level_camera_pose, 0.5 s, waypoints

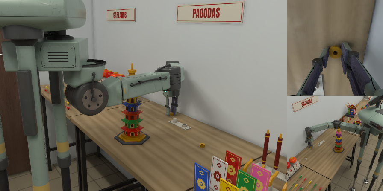R 155 483 1405, 0 100 0, 83 0 55, 27. Base. Camera 507, 0 27 96, 100 -1 0
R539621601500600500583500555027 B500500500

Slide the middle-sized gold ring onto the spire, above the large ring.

R523584579500600500583500555002
